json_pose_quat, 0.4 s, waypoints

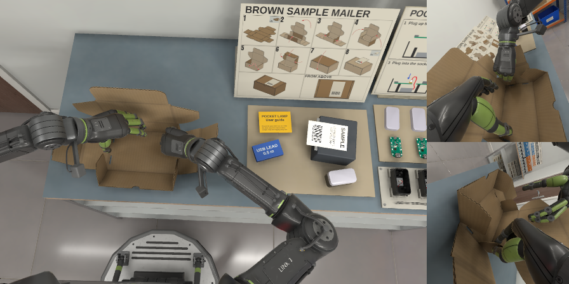R 472 -117 58, 51 -3 -86, 5 100 0, 0, tips 15 41 124, 17 53 125, 7 45 62, -10 43 56, -22 42 50. L 444 16 140, 3 -8 -100, -47 88 -9, 88, tips 15 5 124, 21 -99 126, 4 -98 125, -12 -100 122, -28 -99 105. Base. Camera 163 -228 1014, 31 1 -95, 2 -100 0
{"right": {"position": [0.472, -0.117, 0.058], "rotation": [0.264, 0.022, 0.964, -0.007], "gripper": 0.000, "thumb": [0.015, 0.041, 0.124], "index": [0.017, 0.053, 0.125], "middle": [0.007, 0.045, 0.062], "ring": [-0.010, 0.043, 0.056], "little": [-0.022, 0.042, 0.050]}, "left": {"position": [0.444, 0.016, 0.140], "rotation": [0.007, -0.243, 0.969, -0.045], "gripper": 0.088, "thumb": [0.015, 0.005, 0.124], "index": [0.021, -0.099, 0.126], "middle": [0.004, -0.098, 0.125], "ring": [-0.012, -0.100, 0.122], "little": [-0.028, -0.099, 0.105]}, "base": [0.000, 0.000, 0.000]}

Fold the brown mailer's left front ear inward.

{"right": {"position": [0.472, -0.116, 0.053], "rotation": [0.261, 0.021, 0.965, -0.010], "thumb": [0.020, 0.062, 0.115], "index": [0.020, 0.032, 0.115], "ring": [-0.011, 0.042, 0.056]}, "left": {"position": [0.413, 0.072, 0.159], "rotation": [0.015, -0.100, 0.977, -0.187], "index": [0.021, -0.099, 0.125], "little": [-0.027, -0.099, 0.105]}, "base": [0.000, 0.000, -0.001]}
